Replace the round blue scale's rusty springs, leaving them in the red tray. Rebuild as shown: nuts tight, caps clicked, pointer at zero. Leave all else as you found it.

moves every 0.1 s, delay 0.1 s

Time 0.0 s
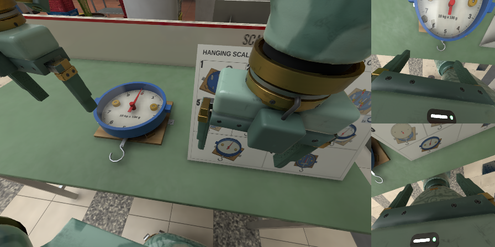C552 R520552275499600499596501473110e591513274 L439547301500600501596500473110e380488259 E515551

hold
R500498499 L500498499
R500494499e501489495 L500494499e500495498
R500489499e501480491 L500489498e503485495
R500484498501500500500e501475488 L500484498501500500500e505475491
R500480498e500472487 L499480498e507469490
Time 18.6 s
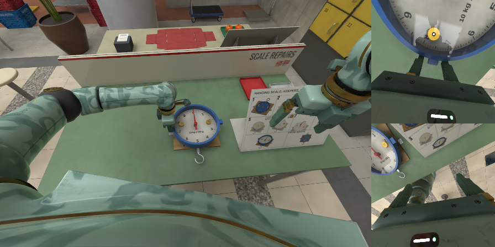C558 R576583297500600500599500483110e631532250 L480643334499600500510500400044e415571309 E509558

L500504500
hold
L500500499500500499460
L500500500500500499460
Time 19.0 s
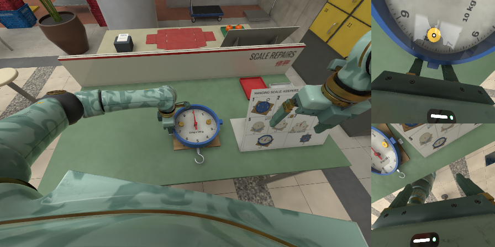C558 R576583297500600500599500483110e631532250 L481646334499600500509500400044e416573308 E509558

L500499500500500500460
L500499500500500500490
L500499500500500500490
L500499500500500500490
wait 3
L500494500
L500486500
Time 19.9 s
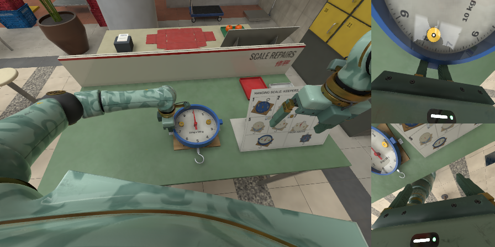C558 R576583297500600500599500483110e631532250 L480646334500600500509500400024e416573308 E509558

L500472500
L497463501
L485467507
R497501501500500500460 L471477514500500499500e476489494
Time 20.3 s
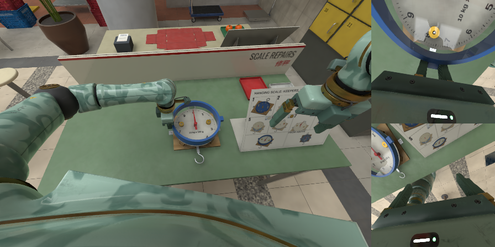C558 R576583297500600500599500483110e631532250 L480636334499600500509500400024e414568310 E509558

R484511507500498500460 L459489519e471494489
R470522514500496500460 L452497522e470494487
R463528518500496500474 L449501524
R463528519500496500500 L449500524
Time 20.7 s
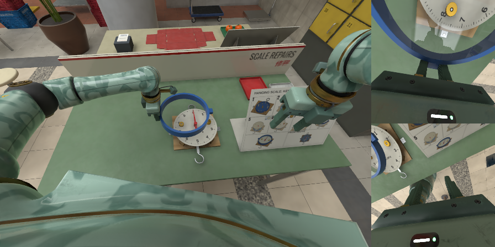C558 R570588301500600500599500486055e628534258 L464630342499600499509500400024e403564306 E509558

R463529518501496500500 L450501523501499499500
R463528518501496500500 L451502523
R462528518501495501500 L450505523
R462529519501495501500 L450508523
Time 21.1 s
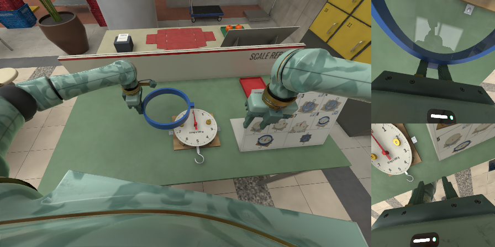C558 R552602309501600499600499492044e614542277 L440632353499600499509500400024e393562300 E509558

R463529519501496501500 L452512522
R463528518501496500500 L453515521
R463528518501495500500 L456518521
R463528519501495500500 L460523519
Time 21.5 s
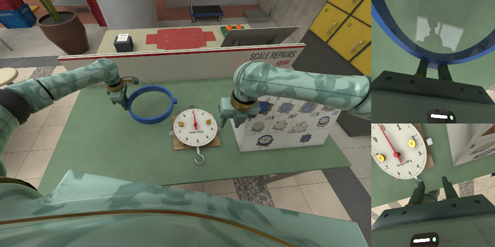C558 R538613316500600499600500498044e603549285 L422637362499600499509499400024e392563299 E509558

R463529519501496501500e462525513 L473533513
R463528518501496501500e460525510 L486540507
R465527517501496501500 L496536502
R468524516501496500500 L501524500
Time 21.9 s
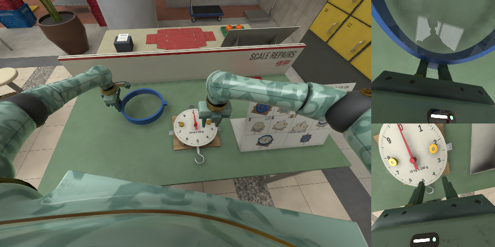C558 R523625324500600499600500504044e587559291 L410651367499600499510499400024e399569301 E509558

R478517511501497500500 L502511499
R488509506
R496503503
hold
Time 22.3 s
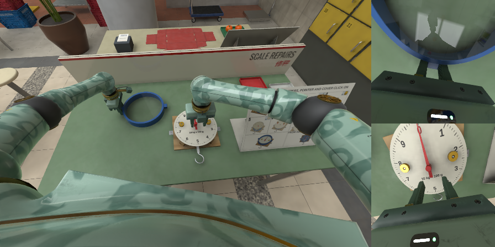C558 R513633329500600499600500509044e574564294 L409657368501600500510500400024e403572302 E509558

hold
hold
hold
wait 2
R497510513501500500486 L501503499500500501522
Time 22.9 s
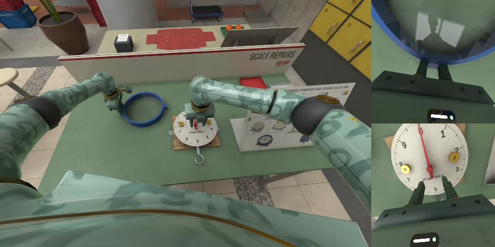C558 R513633330500600500600500509044e574564293 L409657368500600500510500400024e403572302 E509558

R495521523
R496526518
R498522507 L500496499
R500513500 L501477499
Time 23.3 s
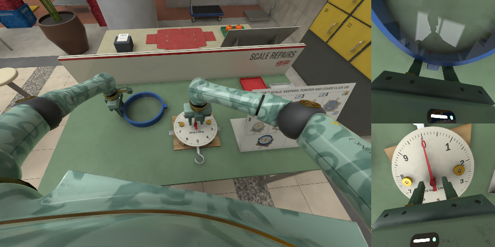C558 R512642336500600500600500508039e568568293 L410658368500600500510500400046e404572302 E509558

R500504499 L500461499
L500470499
L500488499
L501498500
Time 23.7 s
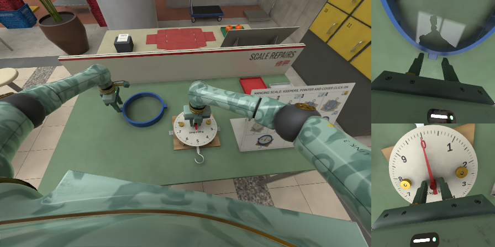C558 R511644336500600500600500509030e566569292 L409647368499600501510501400046e397567300 E509558

R501500500500500500470
hold
hold
hold
hold
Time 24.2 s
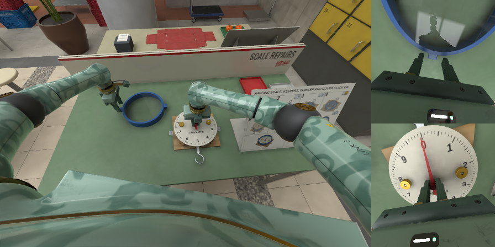C558 R511644336500600500600500509015e566570292 L410646368500600500510500400046e397567300 E509558

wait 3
R500494499
R501488498
R504479494
R509476487 L500496499
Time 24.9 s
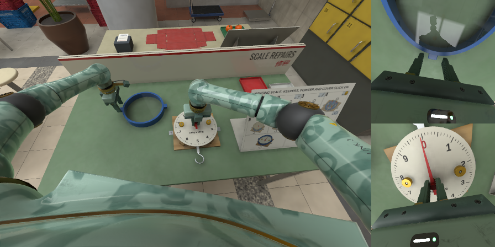C558 R512641336500600500600500509015e567568292 L410646368500600500510500400046e397567300 E509558

R518483473 L503480499
R527495461 L507466498500502500500
R531501455 L518470493500512500500
R532501455 L530482489499522500500e495492500
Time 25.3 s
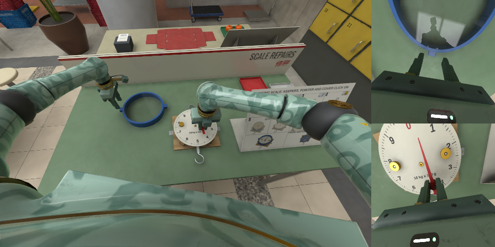C558 R520635324500600501600500509015e581565291 L412637367500600501507501400046e394564300 E509558

R532502454 L539493486499528500500e500497502
R532502454498500500500 L544498485499530500500
R531504454 L545499484500531499500
R530506456 L545499484500531499500
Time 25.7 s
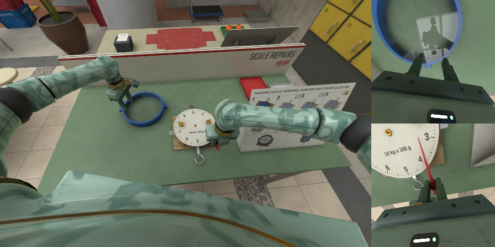C558 R533635305500600501600500509015e599565282 L428634361499600500466500406046e393562300 E509558

R527516460 L544500484500530500500
R523528466 L545500484499530500500
R517539476 L545500485499530500500
R511543485 L544500485500530500500
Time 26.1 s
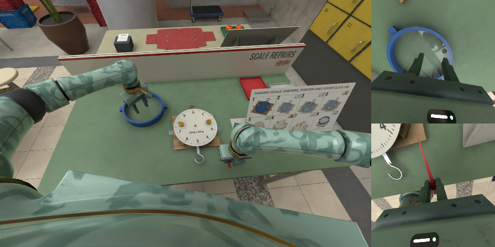C558 R544644290500600500600500509015e610568271 L447634355499600500429499430046e398565303 E509558

R505535492 L544500485500530499500
R501523497 L544499485500530499500
R500511500 L545499485500530500500
L544499485500530500500
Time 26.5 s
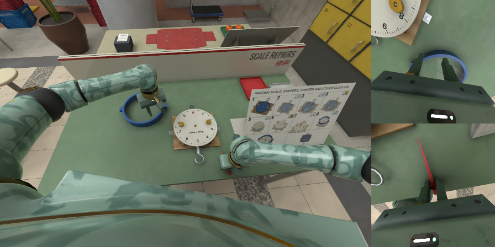C558 R546657287500600500600500509015e610576265 L466634348500600500405500468046e407568306 E509558

L545500485500530500500
L544500485500529500500
L543500485500529499500
L538499487500526499500
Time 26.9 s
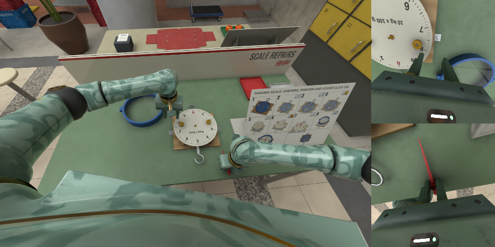C558 R546657287500600500600500509015e610576265 L485634342499600500401499511046e419571310 E509558

L526500491500518500500
L514500495500509500500
L505500498
hold
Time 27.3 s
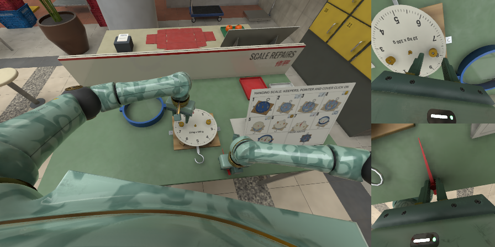C558 R546657287500600500600500509015e610576265 L494635339499600500406499534046e428572311 E509558

hold
hold
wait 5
R500503499500500500515 L500512499500501500492
L499523498
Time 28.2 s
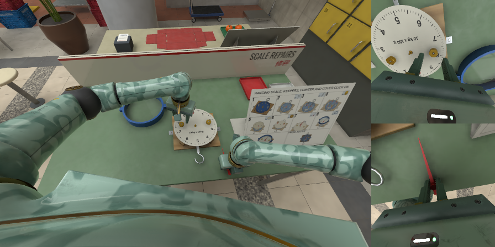C558 R546657287500600500600500509015e610576265 L494635339500600500406500533046e428572311 E509558

L499524498
R500496500 L500517499
R500478500 L500509499
R500459500 L500502499500500499462
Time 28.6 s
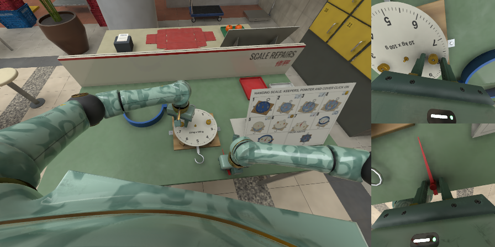C558 R546656287500600500600500509030e610576265 L494644338500600500406500534038e429576309 E509558

R499451503
R497454508500501500514
R493468520500505500500 L500499500500500500500
R488482533500509500500
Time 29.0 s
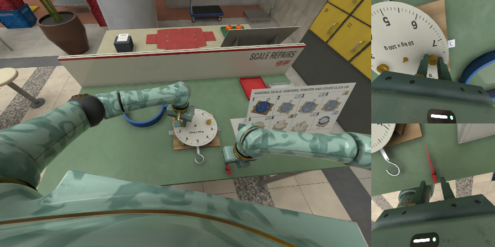C558 R545638289500600501600500507044e613567268 L494644338500600500406500534022e429577309 E509558

R485492543499511500500
R484497548500512500500
R483499550500512500500
R483499550501511500500
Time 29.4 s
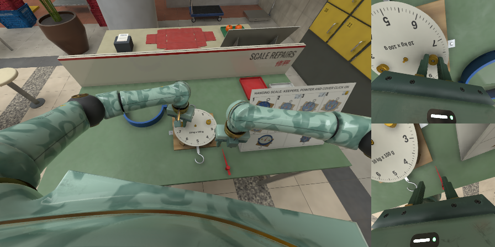C558 R539635308500600500600500491044e606564278 L494644338500600500406500534022e429577308 E509558

R483499550501511500500
R483499550501512500500
R484499548501512500500
R485499544501510500500
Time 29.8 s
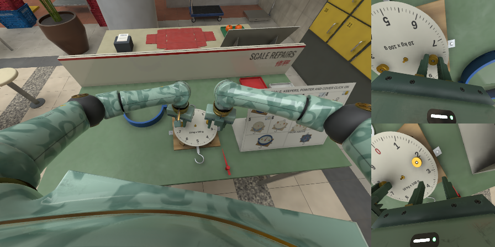C558 R532635329500600499597500474044e592564287 L494644338500600500406500534022e429577309 E509558

R489499531501507501500
R494499517
R499500506502501500500
hold
